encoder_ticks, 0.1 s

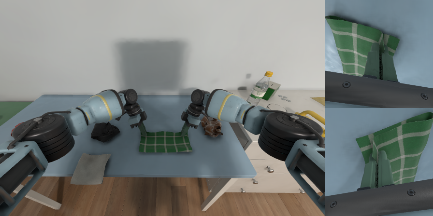R joints 104 15 -95 46 113 -80 -65, 597 -107 827, -26 34 -90, -96 -7 26, 2. L joints 102 12 -90 43 108 -83 -63, 597 93 828, -27 -33 -91, 96 -6 -27, 2. Torso joints 422. Base. Head 0 40. Camera 191 0 1339, 77 0 -64, 0 -100 0
3230,2217,961,2569,3339,1133,1312,2,3208,2187,1024,2539,3279,1100,1327,2,422,0,0,2048,2049,2503

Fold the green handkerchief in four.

3229,2211,963,2556,3341,1125,1307,0,3208,2187,1024,2538,3280,1099,1327,0,422,0,0,2048,2048,2503
